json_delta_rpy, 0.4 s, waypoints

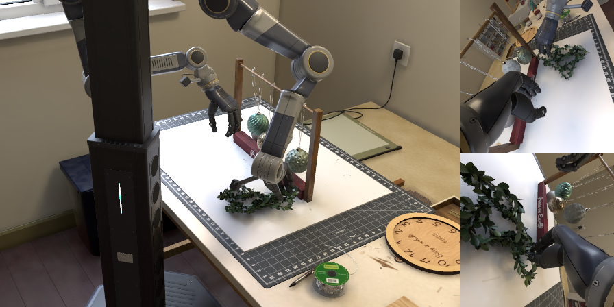R 36 -408 117, 25 -37 -90, 93 35 11, 2, tips 17 35 126, 24 52 126, 4 52 126, -13 47 121, -28 49 109. L 196 -196 213, -7 1 -100, 29 96 -1, 34, tips 15 -22 124, 21 -71 126, 4 -71 126, -12 -72 122, -27 -74 109. Camera -1387 -538 1088, 84 17 -51, 21 -98 3

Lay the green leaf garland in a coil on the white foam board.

{"right": {"position": {"x": -2.5, "y": 0.8, "z": 0.2}, "rotation": {"roll": 0.0, "pitch": 0.0, "yaw": -1.2}, "grip": 0.00, "thumb": {"thumb_x": 0.4, "thumb_y": 27.9, "thumb_z": -10.3}, "index": {"index_x": -4.1, "index_y": -14.8, "index_z": -5.8}, "middle": {"middle_x": 0.4, "middle_y": -7.1, "middle_z": -3.9}, "ring": {"ring_x": 0.0, "ring_y": -0.3, "ring_z": -0.1}, "little": {"little_x": 0.1, "little_y": 0.0, "little_z": 0.0}}, "left": {"position": {"x": -0.1, "y": 0.1, "z": 0.0}, "rotation": {"roll": 0.4, "pitch": 0.3, "yaw": 0.7}, "grip": 0.35, "thumb": {"thumb_x": -0.7, "thumb_y": 0.2, "thumb_z": 0.0}, "index": {"index_x": 0.1, "index_y": 0.0, "index_z": -0.9}, "middle": {"middle_x": 0.0, "middle_y": -0.3, "middle_z": -0.9}, "little": {"little_x": -0.3, "little_y": 0.2, "little_z": 0.3}}}
